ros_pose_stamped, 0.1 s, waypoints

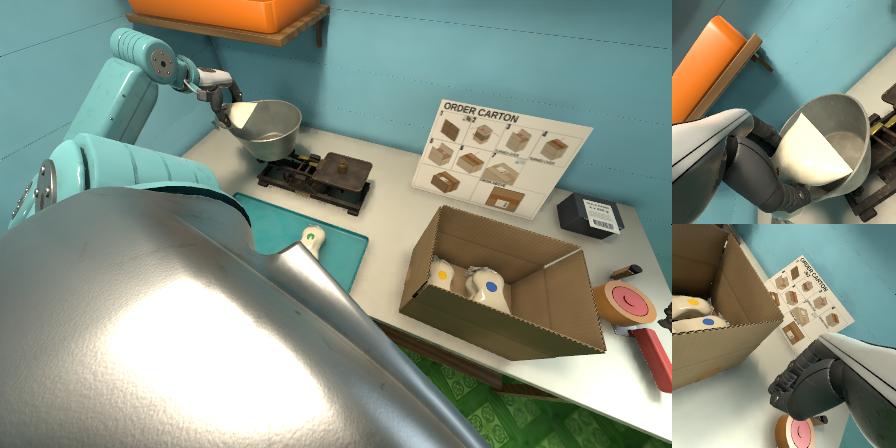R 556 -264 240, 0 0 -100, 63 78 0, 0, tips 13 39 123, 21 48 125, 4 50 125. L 264 669 310, 13 15 -98, -86 -48 -19, 39, tips 16 -14 125, 21 -66 125, 4 -69 126. Base. Head 49 56. Camera 88 54 640, 37 42 -83, 75 -66 0
right_pose: {position: {x: 0.5561, y: -0.2642, z: 0.2395}, orientation: {x: 0.334, y: 0.943, z: 0.000, w: 0.000}}
right_gripper: {position: 0.0000}
right_thumb: {thumb_x: 0.0131, thumb_y: 0.0393, thumb_z: 0.1231}
right_index: {index_x: 0.0214, index_y: 0.0477, index_z: 0.1247}
right_middle: {middle_x: 0.0043, middle_y: 0.0496, middle_z: 0.1252}
left_pose: {position: {x: 0.2644, y: 0.6691, z: 0.3099}, orientation: {x: -0.859, y: 0.503, z: -0.021, w: 0.098}}
left_gripper: {position: 0.0392}
left_thumb: {thumb_x: 0.0156, thumb_y: -0.0136, thumb_z: 0.1245}
left_index: {index_x: 0.0209, index_y: -0.0663, index_z: 0.1250}
left_middle: {middle_x: 0.0044, middle_y: -0.0693, middle_z: 0.1260}
base: {forward: 0.0000, left: 0.0000, turn_left: 0.000}
head: {pan: 0.850, tilt: 0.978}

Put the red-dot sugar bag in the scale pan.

right_pose: {position: {x: 0.5557, y: -0.2646, z: 0.2393}, orientation: {x: 0.335, y: 0.942, z: 0.000, w: -0.004}}
right_thumb: {thumb_x: 0.0137, thumb_y: 0.0414, thumb_z: 0.1219}
right_index: {index_x: 0.0219, index_y: 0.0496, index_z: 0.1247}
right_middle: {middle_x: 0.0043, middle_y: 0.0494, middle_z: 0.1252}
left_pose: {position: {x: 0.3238, y: 0.6825, z: 0.3067}, orientation: {x: -0.903, y: 0.421, z: -0.030, w: 0.086}}
left_gripper: {position: 0.0243}
left_thumb: {thumb_x: 0.0156, thumb_y: -0.0261, thumb_z: 0.1230}
left_index: {index_x: 0.0208, index_y: -0.0594, index_z: 0.1235}
left_middle: {middle_x: 0.0042, middle_y: -0.0627, middle_z: 0.1240}
base: {forward: 0.0001, left: 0.0004, turn_left: -0.001}
head: {pan: 0.840, tilt: 0.980}
